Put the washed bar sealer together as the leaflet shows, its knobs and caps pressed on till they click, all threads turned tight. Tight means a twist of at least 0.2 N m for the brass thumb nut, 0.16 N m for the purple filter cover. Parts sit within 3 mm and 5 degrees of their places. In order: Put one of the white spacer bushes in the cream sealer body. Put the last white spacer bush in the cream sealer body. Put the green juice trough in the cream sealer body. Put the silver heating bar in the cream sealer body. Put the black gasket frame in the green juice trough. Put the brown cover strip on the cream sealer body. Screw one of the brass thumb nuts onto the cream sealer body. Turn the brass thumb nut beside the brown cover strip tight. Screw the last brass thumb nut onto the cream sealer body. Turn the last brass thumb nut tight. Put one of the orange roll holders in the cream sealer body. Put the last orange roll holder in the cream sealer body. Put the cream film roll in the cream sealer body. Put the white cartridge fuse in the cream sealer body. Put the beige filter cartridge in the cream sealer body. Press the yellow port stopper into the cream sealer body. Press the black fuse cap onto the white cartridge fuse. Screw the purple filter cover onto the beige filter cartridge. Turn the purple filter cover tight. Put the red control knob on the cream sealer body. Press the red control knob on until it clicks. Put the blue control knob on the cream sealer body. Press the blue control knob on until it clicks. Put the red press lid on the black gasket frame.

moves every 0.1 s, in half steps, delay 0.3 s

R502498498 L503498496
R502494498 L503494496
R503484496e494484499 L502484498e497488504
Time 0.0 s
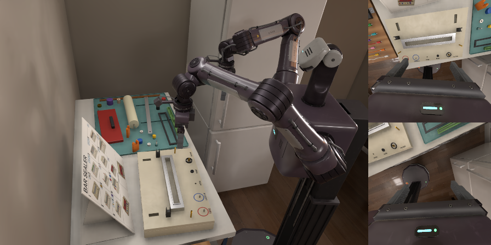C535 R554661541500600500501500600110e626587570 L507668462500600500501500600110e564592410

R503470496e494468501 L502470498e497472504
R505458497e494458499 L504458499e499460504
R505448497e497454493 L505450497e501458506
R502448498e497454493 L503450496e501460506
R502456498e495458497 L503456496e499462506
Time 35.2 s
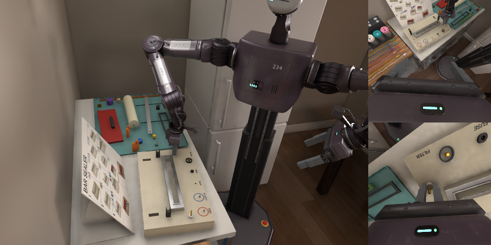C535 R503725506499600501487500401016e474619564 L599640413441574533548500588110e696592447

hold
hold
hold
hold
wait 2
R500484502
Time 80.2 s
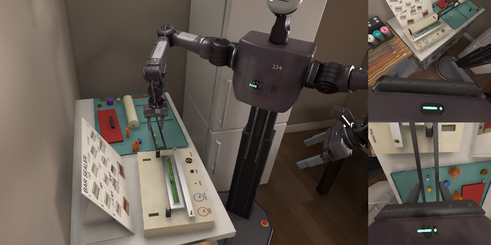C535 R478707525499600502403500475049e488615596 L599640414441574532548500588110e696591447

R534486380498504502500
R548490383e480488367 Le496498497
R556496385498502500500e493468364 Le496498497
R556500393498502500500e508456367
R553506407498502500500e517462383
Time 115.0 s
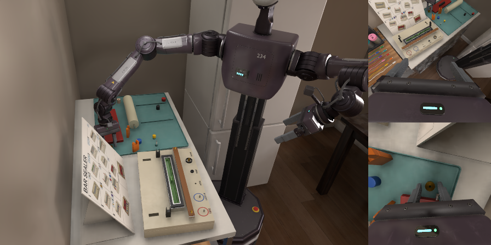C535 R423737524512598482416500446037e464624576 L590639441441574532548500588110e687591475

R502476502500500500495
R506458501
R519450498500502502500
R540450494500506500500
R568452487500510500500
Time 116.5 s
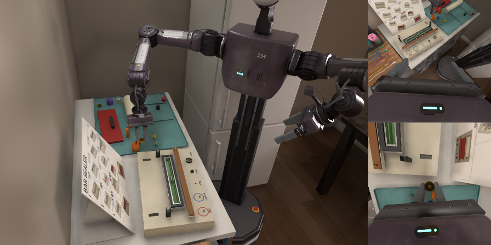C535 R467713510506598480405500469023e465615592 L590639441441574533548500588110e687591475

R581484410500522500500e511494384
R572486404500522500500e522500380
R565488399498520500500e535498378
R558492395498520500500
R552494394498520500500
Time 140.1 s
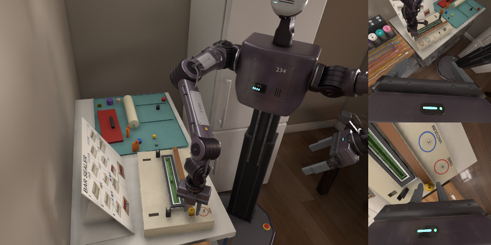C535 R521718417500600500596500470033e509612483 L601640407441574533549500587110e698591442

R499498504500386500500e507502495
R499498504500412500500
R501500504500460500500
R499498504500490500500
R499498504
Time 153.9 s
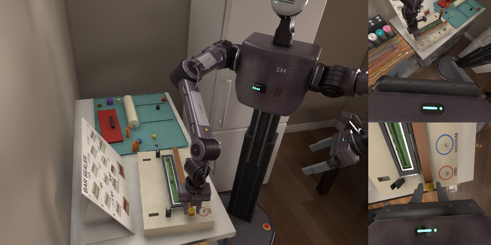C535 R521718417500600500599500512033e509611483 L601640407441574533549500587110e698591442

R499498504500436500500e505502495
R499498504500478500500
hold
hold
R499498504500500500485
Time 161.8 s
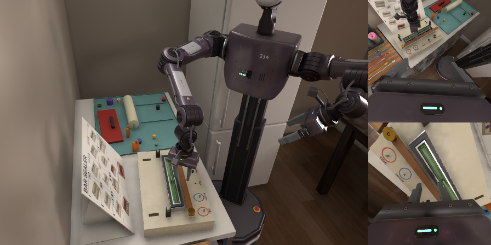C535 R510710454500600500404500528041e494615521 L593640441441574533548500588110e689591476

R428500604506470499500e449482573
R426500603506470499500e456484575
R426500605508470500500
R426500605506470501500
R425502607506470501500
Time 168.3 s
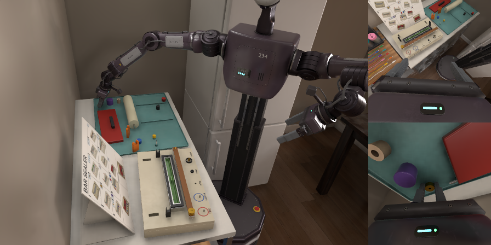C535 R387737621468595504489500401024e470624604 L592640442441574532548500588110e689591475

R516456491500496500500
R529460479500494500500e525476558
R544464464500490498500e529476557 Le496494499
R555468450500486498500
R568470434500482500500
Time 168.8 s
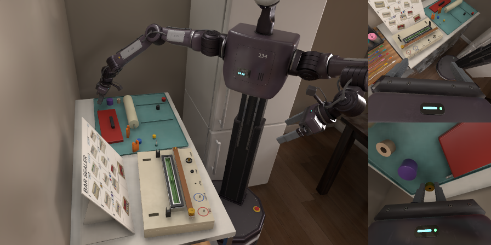C535 R387730620467594503489500401024e473619612 L592640441441574532548500588110e689591475

R577472422500480502500
R586476415500478500500
R591480412498476500500
R593484411498476500500e522492523
R593484411500478498500e519500518
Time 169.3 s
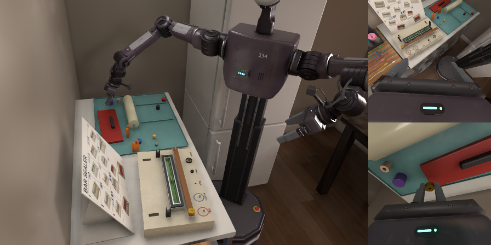C535 R406722602467594499505501400024e483613628 L592640442441574532548500588110e689591476

R593484411500476498500
R593486413498476500500
R595486413498478500500
R595484411500478500500e486506487
R595486411500476500500e478512479
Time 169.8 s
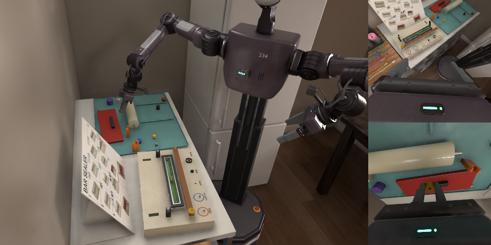C535 R428718580468594492525501403024e489610634 L592640442441574532548500588110e688590476

R593486411498476500500e469514471
R593488413500476498500e460516457
R593488413500476498500e452520445
R593488413500476500500
R595488413500476500500
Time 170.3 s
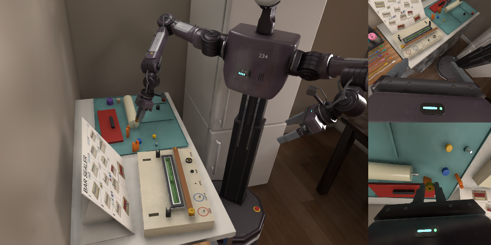C535 R457714553471594484548500412024e486611631 L592639441441574532548500588110e688591476

R595488413500476500500
R595488415500478500500
R590488418500478500500
R582488425498478500500e476514377
R570488437498482500500e488504389
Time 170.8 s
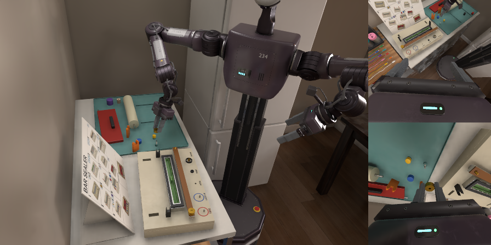C535 R483711528475595479567501426024e472617610 L592640441441574532548500588110e689591476

R555490450500486500500
R539502467500490498500
R524510480
R514516491500498500500
R507522497500498500500
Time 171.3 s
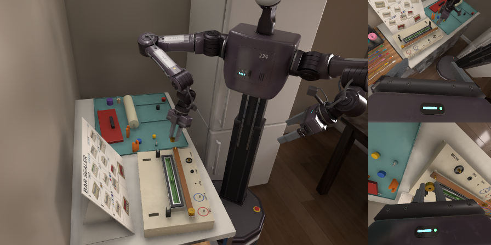C535 R502708509479594474579500438024e466621579 L592640441441574532548500588110e689591476

R502520500
R500512502
hold
R500500502
hold
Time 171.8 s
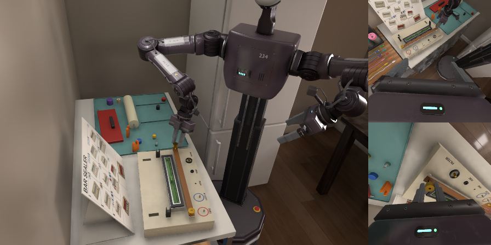C535 R504713507480595474580500440024e466624573 L592640441441574532548500588110e689591476

hold
hold
hold
R499500504
hold
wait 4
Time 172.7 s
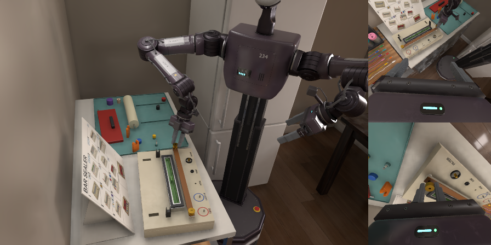C535 R504714507481595474580500440024e466624574 L592640441441574532548500588110e689591476

hold
R500504502498500502500
R498510502
R497514504
R500514502
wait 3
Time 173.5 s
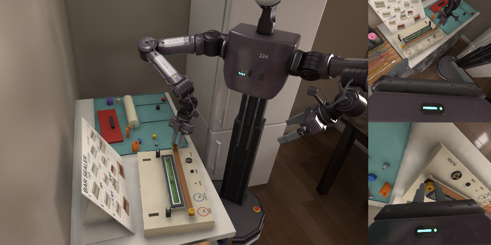C535 R504716507480594473580500440024e466625574 L592640441441574532548500588110e689591476

R501502504500500500510
hold
hold
hold
R500500502508476502500
R500500500523432509500
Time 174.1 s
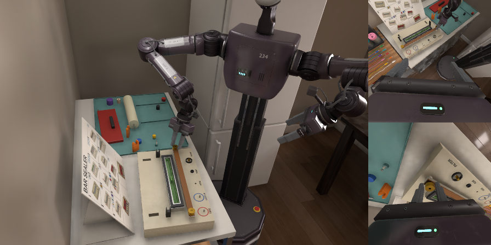C535 R504717507480594473580500440029e466625574 L592640441441574532548500588110e689591476

R498500500533404511500e499482473
R500500500533396509500
R500500500530394504500
R500500500528392502500
R498498502525390497500
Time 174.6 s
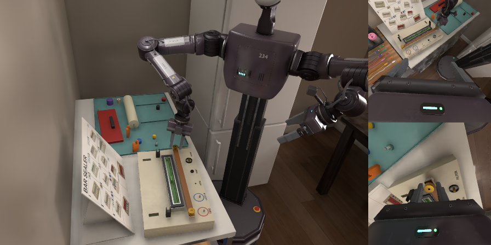C535 R504718507487597482599512490033e466623572 L592640441441574532548500588110e689591476

R500498502522390494500e504484472
R500500502515392495500
R500500500507390497500
R500500502502416498500
R499498504500460500500
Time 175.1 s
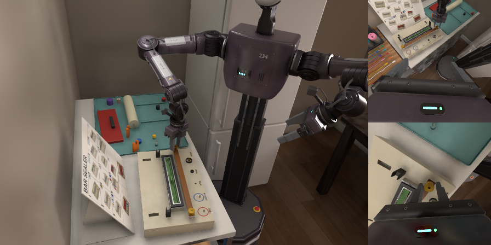C535 R503718507499600498557502582033e467620565 L592639441441574532548500588110e689591476

R500498502
hold
hold
R500498502500500500485
hold
hold
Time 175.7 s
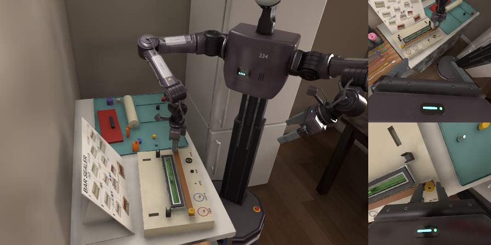C535 R503718507500600500512500599033e467618564 L592640441441574532548500588110e689591476

R502500502
hold
hold
R502498502500526500492
R502498502500568500500e501502496
R502496502500596500500
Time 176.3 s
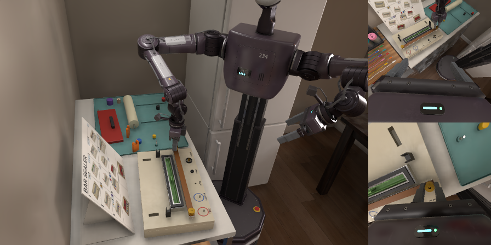C535 R503718507500600500512500599024e467618564 L592640441441574532548500588110e689591476

R502496502500606500500
R502496502500608500500
R502496502500608500500
R500496502500608500500e500504500
R500496502500606500500
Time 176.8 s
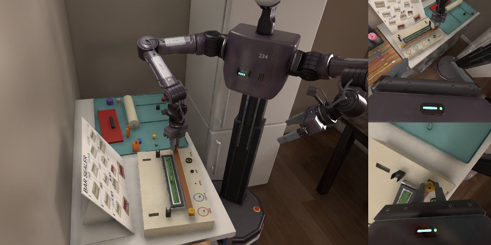C535 R503718507500600500577500564024e467620564 L592640441441574532548500588110e689591476

R500498500500606500500
R500498500500608500500
R500498502500608502500
R500498502500608502500
R500498502500608500500e500504500
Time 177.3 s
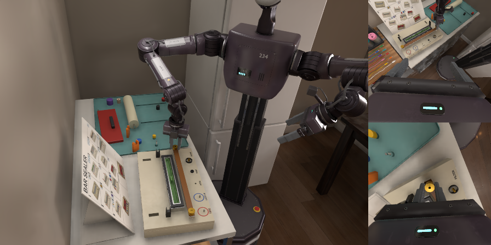C535 R503718507500600500595500468024e467623565 L592640441441574532548500588110e689591476

R500498502500606500500e501498494
R500498502500606500500e499490494
R500498502500608500500
R500498502500608500500
R500498502500608500500e500504500
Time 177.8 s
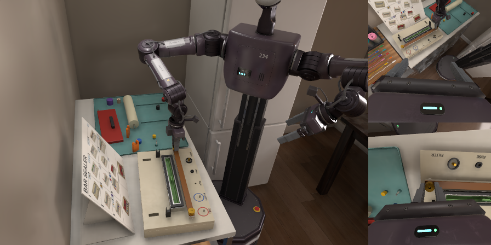C535 R504718507500600500522500402024e467625566 L592640441441574532548500588110e689591476

R500498502500608500500e499490494
R499498504500606500500
R499498504500606500500
R499498504500608500500e503508496
R499498504500608500500e499490494
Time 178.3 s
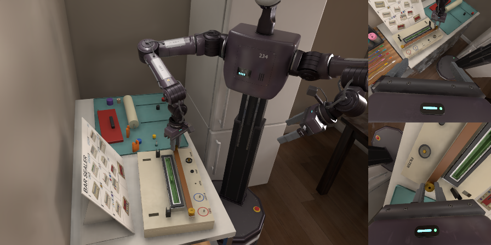C535 R504718506500600500435500424024e467624566 L592640441441574532548500588110e689591476

R499498504500606500500
R499498504500608500500e501500496
R499498504500608500500
R501498504500582500500
R501498504500538500500
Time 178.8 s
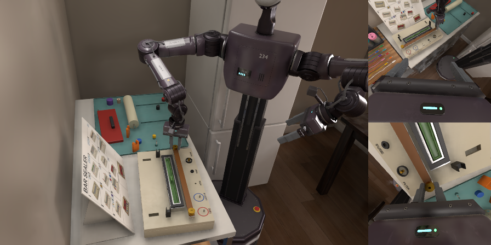C535 R503718506500600500403500526024e467624566 L592640441441574532548500588110e689591476

R501498504500510500500
hold
hold
R501498504500500500510
R501498504500500500509
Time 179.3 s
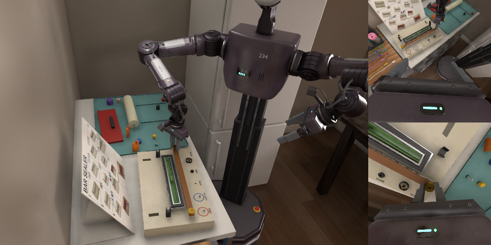C535 R503718506500600500427500568024e467625566 L592640441441574532548500588110e689591476

hold
hold
hold
R500498500
R500498500500472500500
R500500500500426500500
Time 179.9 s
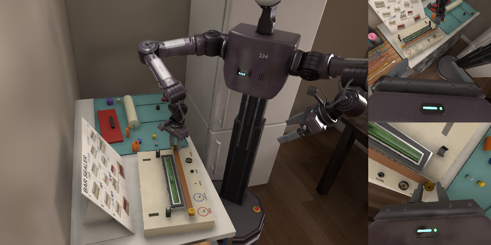C535 R503718507500600500427500568033e467625566 L592640441441574532548500588110e689591476

R500500502500396500500e500488492
R501498504500388500500
R502498502500386500500
R502498502500386500500
R500500502500386500500e500484492
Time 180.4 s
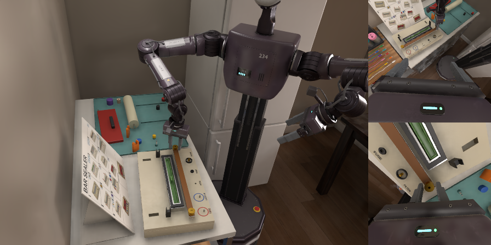C535 R503718507500600500401500516033e467624566 L592640441441574533548500588110e689591476

R500500502500386500500
R500498502500386500500
R501498504500386500500
R502498502500386502500e502490488
R500498502500386502500
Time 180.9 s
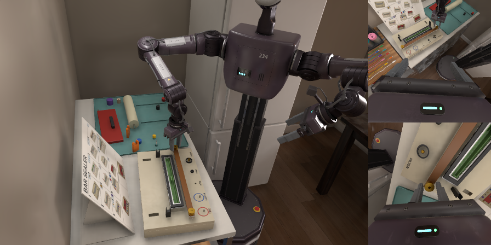C535 R503718506500600500440500420033e467621565 L592640441441574532548500588110e689591476

R500500502500386500500
R502500502500386500500e502484488
R500498502500386500500
R500498502500386500500
R501500504500386500500
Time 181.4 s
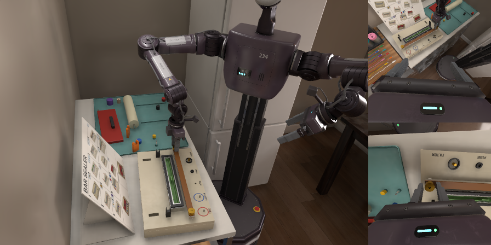C535 R503718507500600500543500410033e467619563 L592640441441574532548500588110e689591476

R502498502500386500500e502486490
R500498502500386500500
R500498502500386500500
R500500502500386500500e505484487
R500500502500386500500
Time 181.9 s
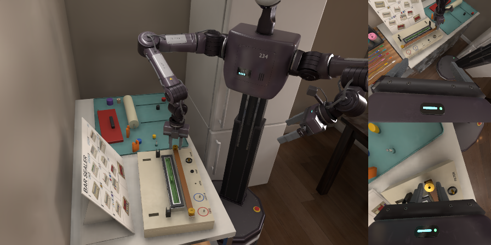C535 R504718506500600500600500497033e468615562 L592640441441574532548500588110e689591476

R500498502500386500500
R502498502500388500500e501498494
R501500504500412500500
R499500504500458500500
hold
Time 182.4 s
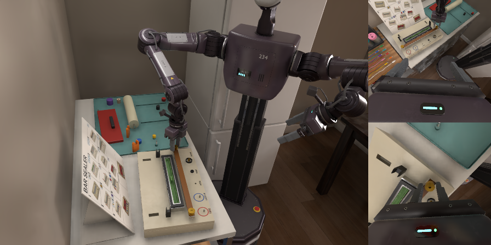C535 R503718506500600500549500587033e468610560 L592640441441574532548500588110e689591476

hold
R500498502500500500485
hold
hold
hold
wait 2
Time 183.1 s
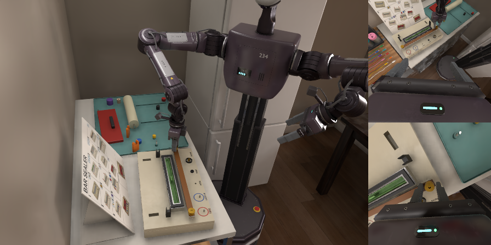C535 R503718507500600500522500598033e468610560 L592640441441574532548500588110e689591476

R500500502500508500500
R500498502500546500491
R500498502500586500500
R500498502498602500500
R500498502498606500500
